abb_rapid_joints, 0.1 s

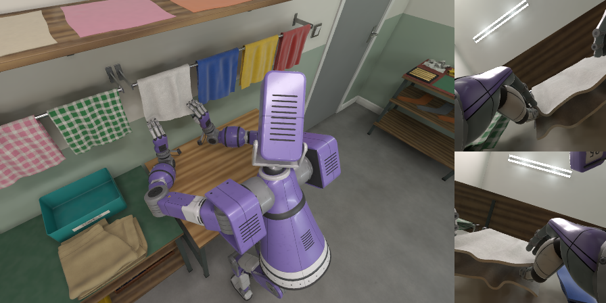R joints 84 16 -74 61 -123 -77 152, 628 14 379, 74 37 56, -60 0 80, 35, tips 15 22 124, 21 72 126, 4 72 125, -12 72 122. L joints 89 33 -89 65 -97 -98 152, 635 191 367, 79 -6 61, 61 -4 -79, 3, tips 15 -36 124, 21 -54 126, 4 -54 125, -13 -54 122. Torso joints 438. Base. Camera -171 398 1052, 52 -41 -75, -60 -80 2
T_ROB_R: MoveAbsJ [83.8,15.7,-73.8,61.5,-123.2,-76.8,152.0], vmax, fine, tool0;
T_ROB_R: g_MoveTo 35.3;
T_ROB_R: Set_thumb [14.9,21.9,124.2];
T_ROB_R: Set_index [21.2,72.1,125.9];
T_ROB_R: Set_middle [4.2,72.3,125.3];
T_ROB_R: Set_ring [-12.5,72.3,121.8];
T_ROB_L: MoveAbsJ [88.6,33.4,-88.9,65.2,-97.5,-97.6,151.8], vmax, fine, tool0;
T_ROB_L: g_MoveTo 2.8;
T_ROB_L: Set_thumb [15.1,-36.3,124.2];
T_ROB_L: Set_index [21.1,-54.1,125.6];
T_ROB_L: Set_middle [4.0,-54.0,125.5];
T_ROB_L: Set_ring [-12.9,-53.9,122.0];
Set_torso [437.5];
Set_base [0.0,0.0,0.0];

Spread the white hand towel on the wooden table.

T_ROB_R: MoveAbsJ [83.8,16.1,-73.8,61.8,-123.2,-76.9,152.0], vmax, fine, tool0;
T_ROB_R: g_MoveTo 35.4;
T_ROB_R: Set_thumb [15.0,22.3,124.2];
T_ROB_R: Set_middle [4.0,72.5,125.3];
T_ROB_R: Set_ring [-12.5,72.2,121.8];
T_ROB_L: MoveAbsJ [88.5,33.2,-88.9,65.1,-97.5,-97.7,151.8], vmax, fine, tool0;
T_ROB_L: g_MoveTo 0.1;
T_ROB_L: Set_thumb [15.0,-40.2,124.3];
T_ROB_L: Set_index [21.1,-48.2,125.1];
T_ROB_L: Set_middle [4.0,-49.1,125.5];
T_ROB_L: Set_ring [-12.9,-48.0,122.0];
